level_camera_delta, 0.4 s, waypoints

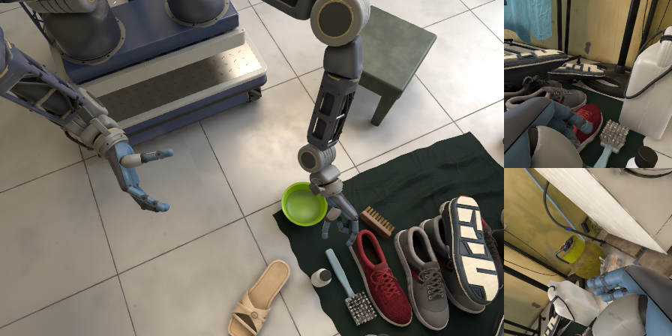R -160 576 228, 99 -5 -16, -13 37 -92, 81, tips 13 -10 103, 18 89 104, 3 90 105, -11 90 102. L 215 854 180, -24 57 -79, -96 0 29, 31, tips 12 -10 105, 12 -70 106, 5 -37 62, -8 -34 55. Camera 1015, 0 92 40, 100 0 0

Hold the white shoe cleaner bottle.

R500500500500500500500 L483529445501500500493t501493499i501508499m500500499r500500499
